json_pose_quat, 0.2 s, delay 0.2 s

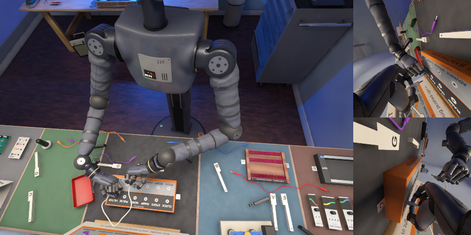R 592 -125 60, 79 37 -48, -41 91 3, 1, tips 16 34 106, 18 57 108, 6 45 62, -10 43 56, -22 41 51. L 530 -34 134, 87 -15 -47, 17 98 0, 0, tips 19 -35 107, 19 -55 106, 7 -45 62, -10 -43 56, -22 -42 51. Base. Camera 541 228 944, -43 -18 -88, -26 96 -6
{"right": {"position": [0.592, -0.125, 0.060], "rotation": [0.495, -0.172, 0.844, 0.117], "gripper": 0.001, "thumb": [0.016, 0.034, 0.106], "index": [0.018, 0.057, 0.108], "middle": [0.006, 0.045, 0.062], "ring": [-0.010, 0.043, 0.056], "little": [-0.022, 0.041, 0.051]}, "left": {"position": [0.530, -0.034, 0.134], "rotation": [0.515, 0.074, 0.853, -0.045], "gripper": 0.000, "thumb": [0.019, -0.035, 0.107], "index": [0.019, -0.055, 0.106], "middle": [0.007, -0.045, 0.062], "ring": [-0.010, -0.043, 0.056], "little": [-0.022, -0.042, 0.051]}, "base": [0.000, 0.000, 0.000]}

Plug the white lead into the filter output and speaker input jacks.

{"right": {"position": [0.565, -0.138, 0.078], "rotation": [0.479, -0.163, 0.856, 0.108], "gripper": 0.015, "thumb": [0.017, 0.024, 0.106], "index": [0.017, 0.069, 0.108], "middle": [0.006, 0.044, 0.068], "ring": [-0.010, 0.042, 0.058], "little": [-0.021, 0.038, 0.054]}, "left": {"position": [0.523, -0.037, 0.134], "rotation": [0.510, 0.086, 0.854, -0.051], "thumb": [0.019, -0.048, 0.101], "index": [0.022, -0.042, 0.097], "ring": [-0.010, -0.042, 0.056], "little": [-0.021, -0.042, 0.051]}}
